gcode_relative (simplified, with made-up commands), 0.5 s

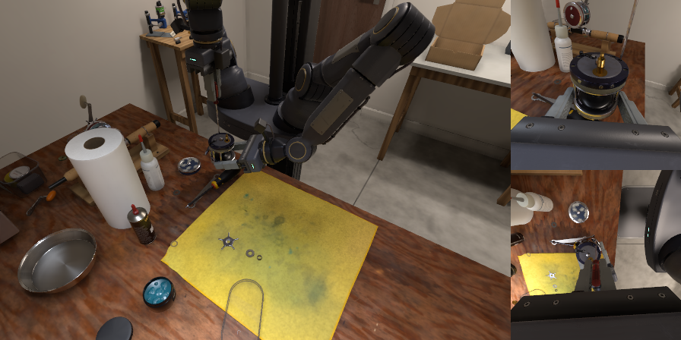R 393 68 248, 0 0 -100, -100 -9 0, 11. L 412 99 73, 30 -89 -34, -95 -32 0, 69. Base. Camera 863 514 594, -60 -41 -69, -56 83 0

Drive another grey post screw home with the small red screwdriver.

T1 G91 G1 X3.0 Y2.9 Z-0.2 A-0.1 B-0.3 C64.6 S0.0
T2 G91 G1 X0.0 Y0.0 Z0.0 A0.0 B0.0 C0.0 S59.4
